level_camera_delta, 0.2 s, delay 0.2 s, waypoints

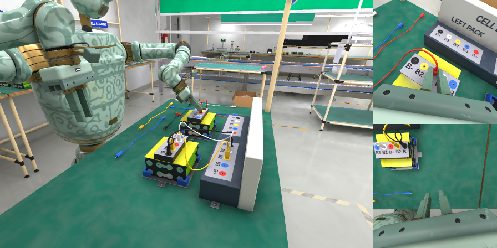R -250 181 453, 15 99 -2, -14 0 -99, 21. L 65 308 875, 68 73 2, 3 0 -100, 11. Base. Camera 431, 1 41 91, 100 -1 0

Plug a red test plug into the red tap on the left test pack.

R502500500500500501500 L500500500500500503489 B500500500
